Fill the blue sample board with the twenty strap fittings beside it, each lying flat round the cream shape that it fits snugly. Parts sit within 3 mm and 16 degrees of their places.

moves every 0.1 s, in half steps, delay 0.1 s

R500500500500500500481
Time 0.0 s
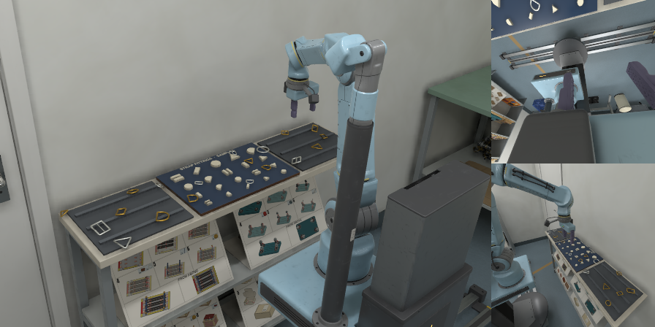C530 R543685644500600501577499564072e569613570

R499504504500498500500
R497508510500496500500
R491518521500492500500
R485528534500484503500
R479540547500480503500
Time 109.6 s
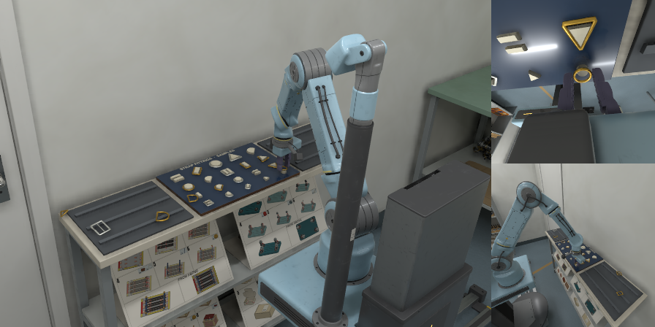C530 R536744661500600501572499569027e547632607

R500512500
R500512500
R500510500
R500508500
R500508500
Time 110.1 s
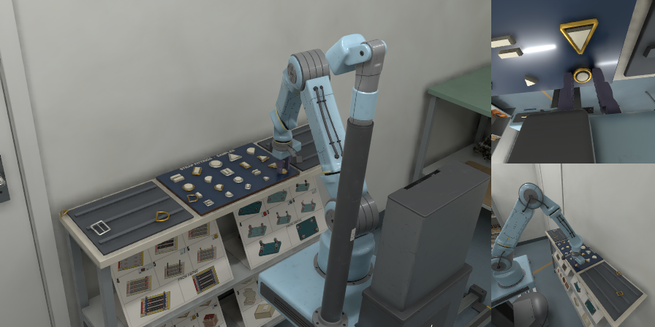C530 R536746661502600502572498569027e546633608

R500506500
hold
hold
R500502500500498500510
R500502500500498500506
R500502500500500500500
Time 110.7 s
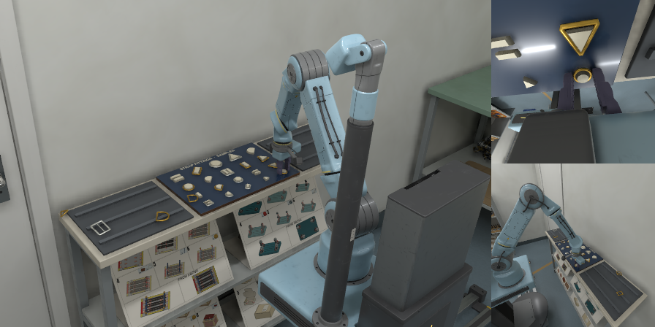C530 R537747661502600502572497570027e545634609

hold
R500494500
R498486499
R497474500
R498464509501504498500
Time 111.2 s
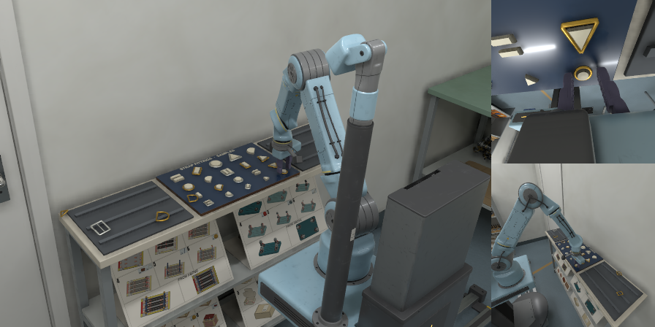C530 R536746660502600502572497570033e546633608

R501462527504508501503
R502468551507514501500
R505480576512522502500
R504494596514528501500
R508500607517532504500
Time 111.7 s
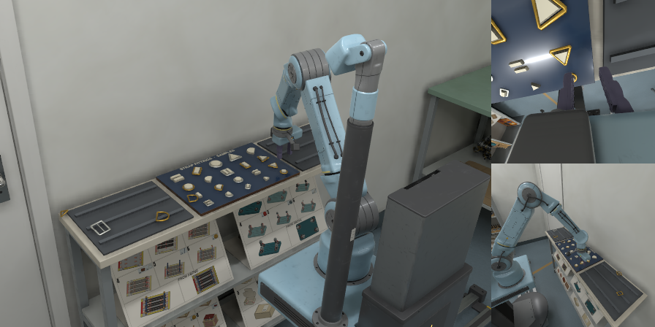C530 R537738673502600509580493559036e546633607

R507502612519532505500
R508500613518532507500e483550548
R507502614518532507500
R508502613519532508500
R508500613518532510500
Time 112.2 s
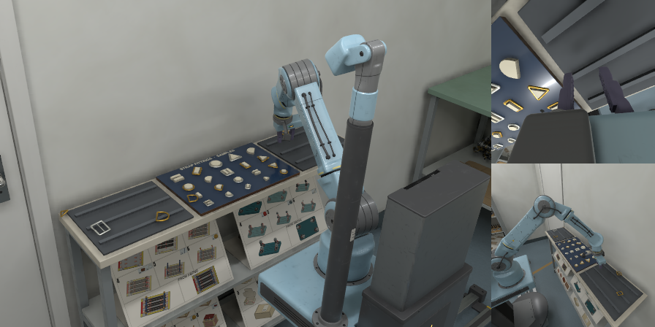C530 R538738704501597524595491531036e542645621

R507502612517532511500
R508508610517532511500
R508514597517528511500
R506518575514520509500
R503516549509512505500
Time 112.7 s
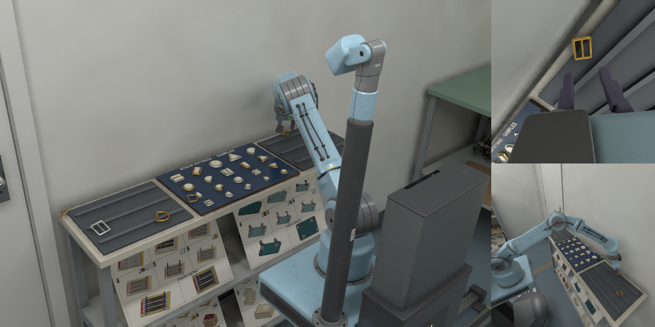C530 R541740732501593537600498503036e542664635

R501514527505508504500
R501510508
hold
R500502500
hold
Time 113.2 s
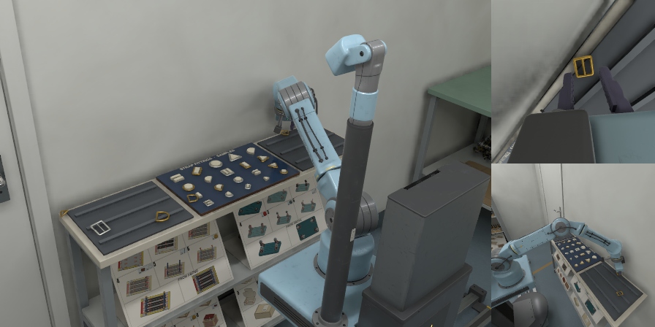C530 R541742737501592540600500498036e543670639

hold
R500508500501500498500
R497518500
R497522500
R500518500
R501514498
